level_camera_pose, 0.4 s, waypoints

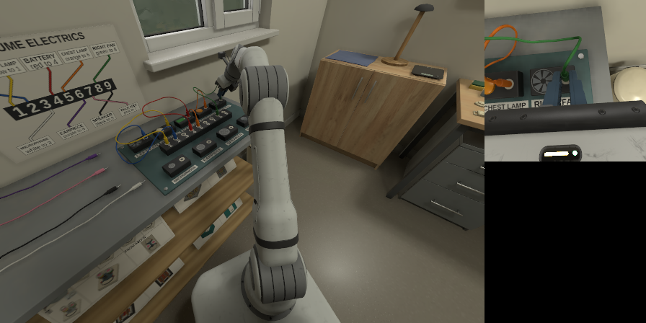R -102 378 829, -45 80 39, 66 0 76, 11. Base. Camera 1245, 0 71 70, 100 0 0
R474595457455580539566500576011 B500500500

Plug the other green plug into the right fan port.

R474596457455581539566500576000
